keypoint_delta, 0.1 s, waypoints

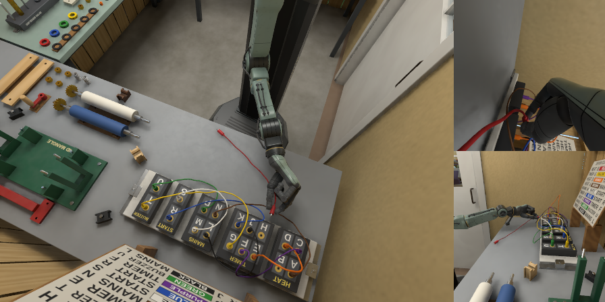R 173 770 143, -45 32 -84, 82 -22 -52, 1, tips 20 42 149, 22 70 150, 8 54 78, -14 50 69. Base. Camera 852, 2 91 41, 100 -2 0

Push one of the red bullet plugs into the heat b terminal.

R504499484489497507479499509t500503499i500496499m500499502r500500502 B500500500
